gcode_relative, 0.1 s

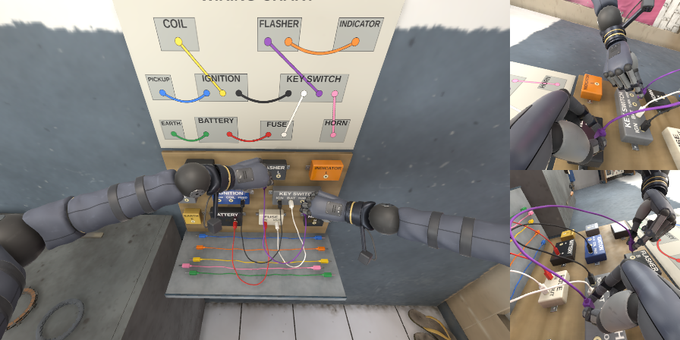R 572 -164 230, 65 27 -71, 2 93 37, 1, tips 16 34 125, 16 57 127, 7 45 64, -10 43 57, -22 42 52. L 577 -29 340, 64 -28 -72, 2 94 -34, 1, tips 15 -36 124, 16 -57 126, 6 -45 63, -10 -43 56, -22 -42 51. Base. Head 0 39. Camera 137 -1 742, 78 -1 -62, -1 -100 0

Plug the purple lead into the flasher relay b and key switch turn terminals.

T1 G91 G1 X0.0 Y0.0 Z0.0 A0.0 B0.0 C0.0 S0.5
T2 G91 G1 X-0.2 Y-0.5 Z0.3 A0.0 B0.0 C0.0 S0.0
T2 M100 (thumb) 0.1 1.1 0.0
T2 M100 (index) 0.0 -1.0 0.0
T2 M100 (middle) 0.0 0.0 1.1
T2 M100 (ring) 0.1 1.1 0.3
